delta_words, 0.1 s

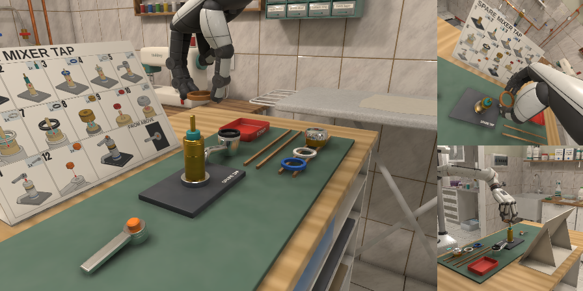R -33 107 579, 0 100 0, -76 0 64, 45, tips 21 32 176, 34 98 178, 9 99 178, -14 61 79, -31 59 72. Camera 296, -1 35 94, 100 2 0

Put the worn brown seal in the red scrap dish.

R right 19 down 6 away 50 cw 11 tipright 1 close 15t501510498i499494498m500497499r500500500l501500500
